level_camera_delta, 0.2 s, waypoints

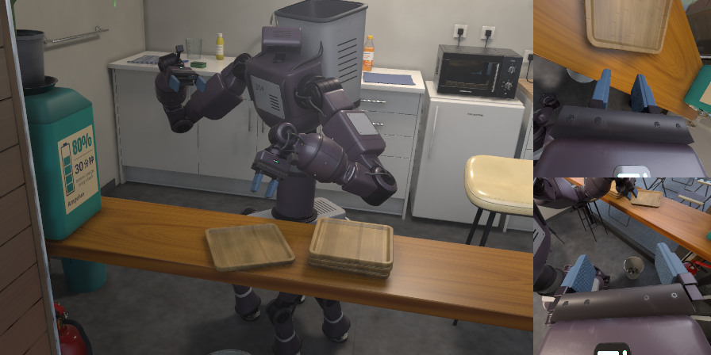R -259 407 1832, 54 28 -79, -80 -12 -59, 94. L 8 584 1328, -32 78 -54, -88 -45 -13, 34. Camera 1574, 1 38 93, 100 -4 0

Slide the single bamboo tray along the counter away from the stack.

R499501499500500500500 L572503446502491506500
